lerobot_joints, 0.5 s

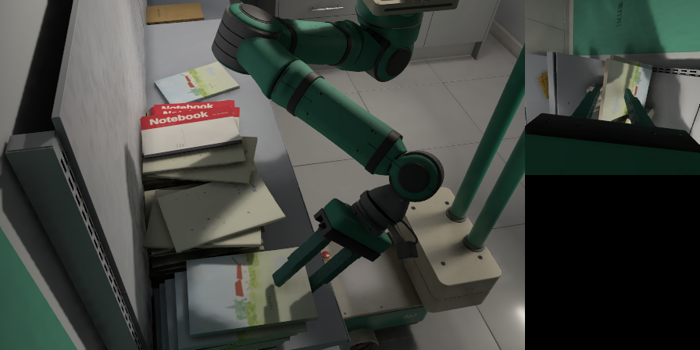R joints -21 113 -95 111 -108 100 39, 398 534 93, 68 11 -72, 73 -3 68, 58. Camera 538 948 802, -14 -68 -72, -98 19 1
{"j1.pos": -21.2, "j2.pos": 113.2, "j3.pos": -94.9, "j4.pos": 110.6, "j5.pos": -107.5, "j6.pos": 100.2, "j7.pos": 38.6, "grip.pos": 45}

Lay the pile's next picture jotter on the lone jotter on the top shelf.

{"j1.pos": -22.2, "j2.pos": 113.0, "j3.pos": -95.2, "j4.pos": 109.1, "j5.pos": -107.9, "j6.pos": 99.8, "j7.pos": 37.8, "grip.pos": 20}
